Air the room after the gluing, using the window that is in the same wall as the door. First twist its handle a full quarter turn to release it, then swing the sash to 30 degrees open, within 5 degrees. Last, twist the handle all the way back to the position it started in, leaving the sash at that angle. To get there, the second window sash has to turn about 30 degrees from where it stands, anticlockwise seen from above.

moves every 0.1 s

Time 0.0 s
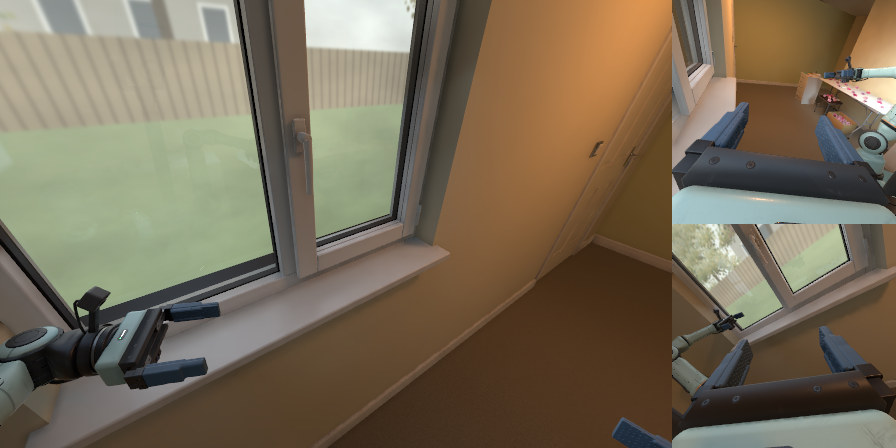C531 R579590277434507574571536560094e557569192 L450590314598507520520499402094e415576232

hold
R500497500 L500497500e502496501
R500490501e502492498 L500490501e505488503
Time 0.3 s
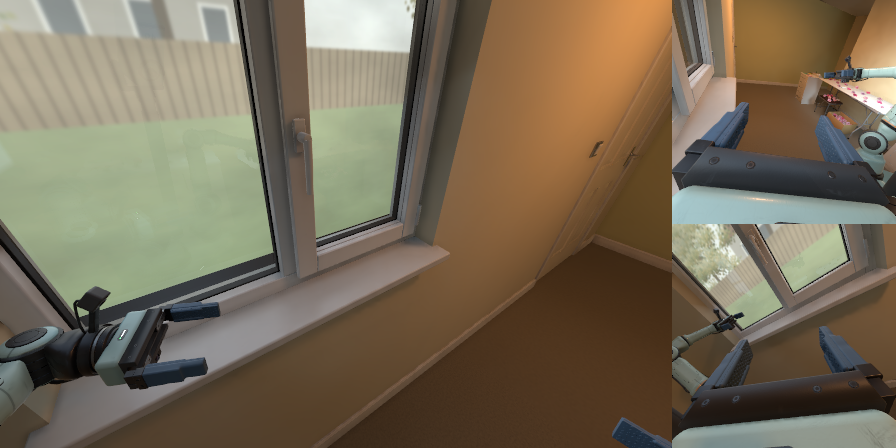C531 R579590277434507574571536560094e557569192 L450590314598507520520499402094e415576232

R500480501e502484497 L500480501e508478504
R501472502e502478496 L500472502e509471504
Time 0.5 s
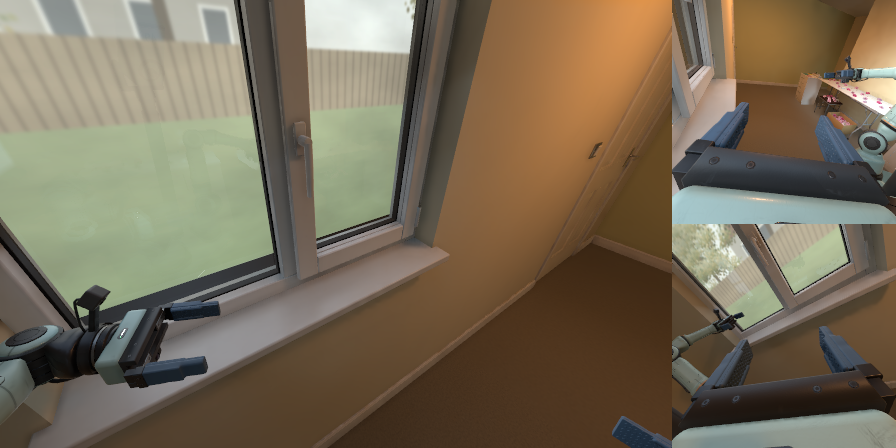C531 R579589277434507574571536560094e558570192 L450589315598507520520499402094e416575233

R501468502501500500500e501475497 L501468502501500500500e509468504
R500468502e501475498 L501468502e508468504
